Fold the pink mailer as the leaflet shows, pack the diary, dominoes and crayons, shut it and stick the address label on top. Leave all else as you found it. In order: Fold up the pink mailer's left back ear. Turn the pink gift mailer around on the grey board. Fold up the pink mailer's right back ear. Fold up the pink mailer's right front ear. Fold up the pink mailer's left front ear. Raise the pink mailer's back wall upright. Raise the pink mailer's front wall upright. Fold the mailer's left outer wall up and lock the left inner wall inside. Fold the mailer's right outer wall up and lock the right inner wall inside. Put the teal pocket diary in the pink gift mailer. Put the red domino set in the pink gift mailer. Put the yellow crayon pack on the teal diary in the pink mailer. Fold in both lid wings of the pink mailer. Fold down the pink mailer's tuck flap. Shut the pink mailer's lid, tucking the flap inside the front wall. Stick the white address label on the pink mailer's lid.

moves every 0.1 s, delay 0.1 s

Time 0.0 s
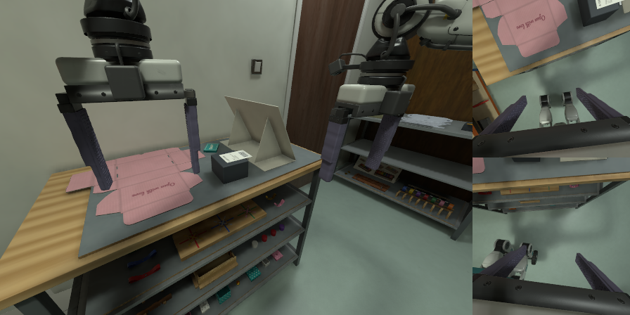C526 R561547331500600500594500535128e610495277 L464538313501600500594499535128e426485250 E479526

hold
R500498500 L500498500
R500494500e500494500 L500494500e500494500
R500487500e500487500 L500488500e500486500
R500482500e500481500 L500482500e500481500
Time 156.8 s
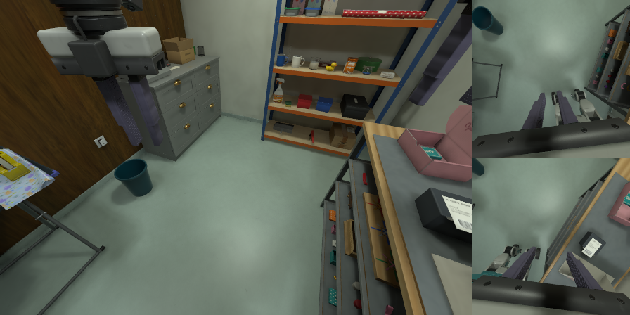C542 R589531323500600500600500500080e616497264 L456549318500600500600500501030e396502283 E500542

B456499517
B460499515
B464500513
B468500512
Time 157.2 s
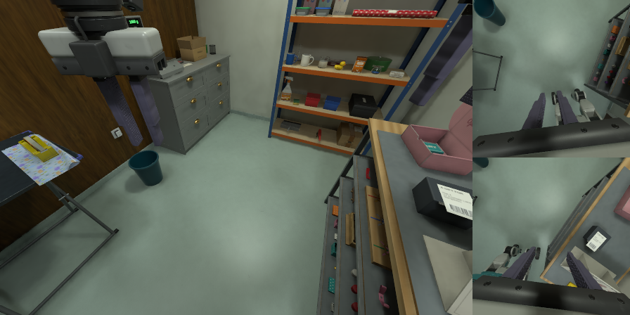C542 R589531323500600500600500500080e616497263 L457549318500600500600500501030e396502282 E500542

L500500501 B472500511
B476500509
B481500507
R500500501 B486500505
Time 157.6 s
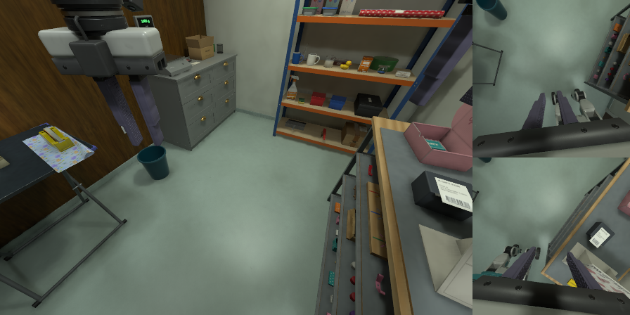C542 R589531323500600500600500500080e616497262 L457549318500600500600500501030e396502281 E500542

B490500503
B494500502
B498500499
B501500493
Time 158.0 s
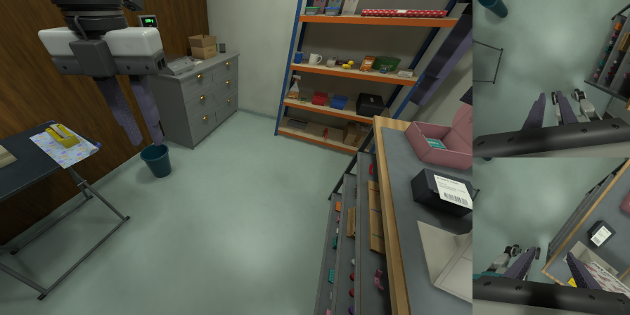C542 R589531323500600500600500500080e616497262 L457549318500600500600500501030e396502279 E500542

B502500485
B502500476
R501500499 B502500467
L501500500 B503500459
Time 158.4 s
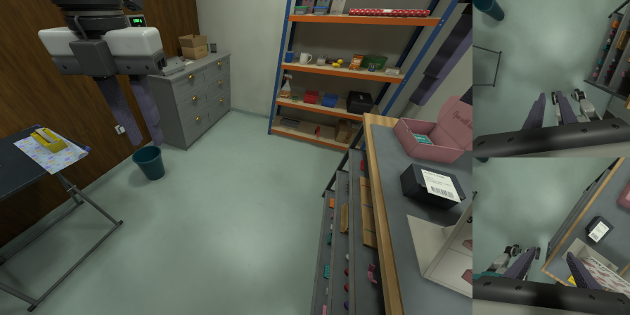C542 R589531323500600500600500500080e616497263 L457549318500600500600500501030e395502278 E500542

B503499452
R501500500 B504499445
R501500499 B504500439
L501499500500501500500 B505500433
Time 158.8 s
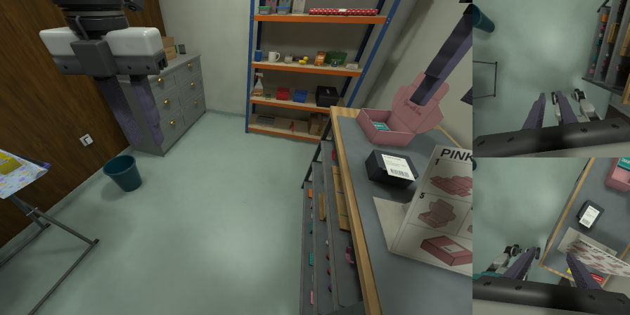C542 R589531323500600500600500500080e615497264 L457549318500600500600500501030e394502276 E500542

B505500428
L501500500 B506500424
B506499422
B506499420
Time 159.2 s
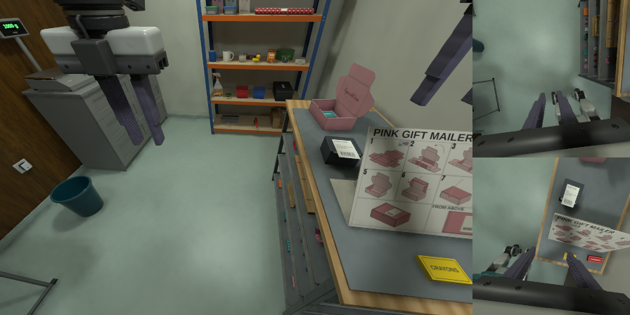C542 R589531323500600500600500500080e615497264 L457549318500600500600500500030e394502276 E500542

R501500499 B506500419
B506500418
B506499419
B505499421
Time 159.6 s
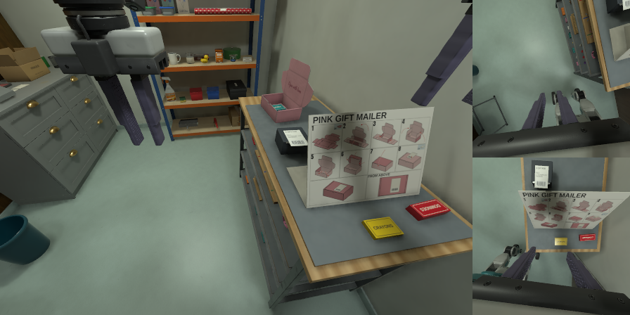C542 R590531323500600500600500500080e615497264 L457549318500600500600500500030e394502276 E500542

B505500424
B505500427
B505500431
R500500501 B505500436
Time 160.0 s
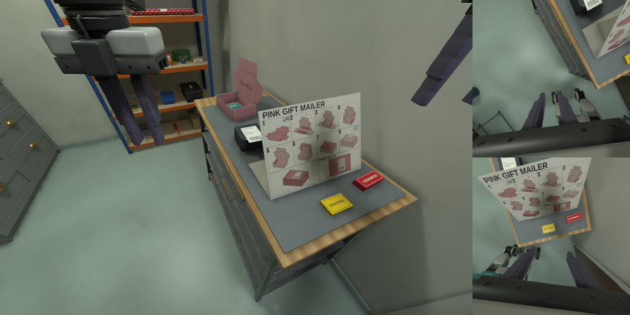C542 R590531323500600500600500500080e615497264 L457549318500600500600500500030e395502276 E500542

B505500443
R499500500 B504499450
L499500500 B503499456
R499500500 B502500464
